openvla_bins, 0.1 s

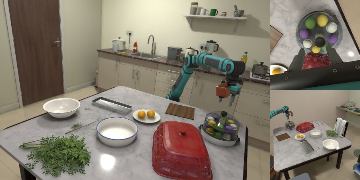R 570 79 1123, -9 94 34, 57 33 -75, 56. Base. Camera 654, 9 -94 -34

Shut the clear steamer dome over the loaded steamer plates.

127 119 135 128 128 128 130 128 128 128
